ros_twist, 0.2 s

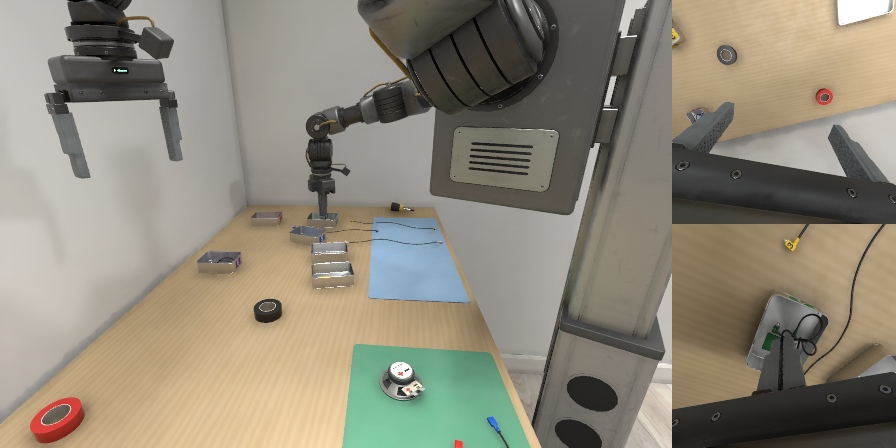R 654 -239 47, 1 -1 -100, -88 48 -1, 2. L 448 427 354, 0 0 -100, 0 100 0, 110. Base. Camera -38 641 433, 55 -75 -36, -81 -58 -3

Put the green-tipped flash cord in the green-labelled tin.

right_twist: {linear: {x: 0.000, y: 0.000, z: -0.030}, angular: {x: 0.04, y: 0.02, z: -2.10}}
right_gripper: {position: 0.004}
left_twist: {linear: {x: 0.000, y: 0.000, z: 0.000}, angular: {x: 0.00, y: 0.00, z: 0.00}}
left_gripper: {position: 0.110}
cmd_vel: {linear: {x: 0.000, y: 0.000}, angular: {z: 0.00}}
